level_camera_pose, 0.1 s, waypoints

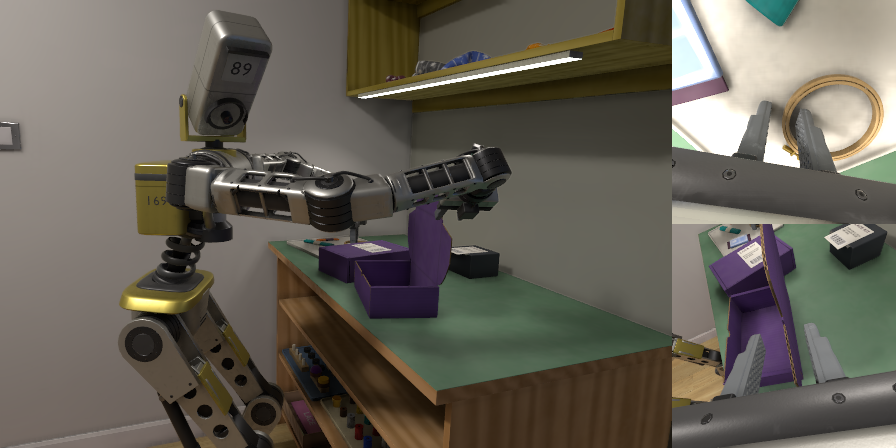R 253 150 1025, -10 53 84, 99 2 11, 40. L 78 380 1763, 0 100 0, 26 0 97, 26. Base. Camera 400, 0 17 99, 100 -2 0
R563537506490553584599502511040 L519595691500600500526500597026 B500500500

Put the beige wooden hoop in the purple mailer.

R563537507491554584599502510040 L519595691500600500525500597004
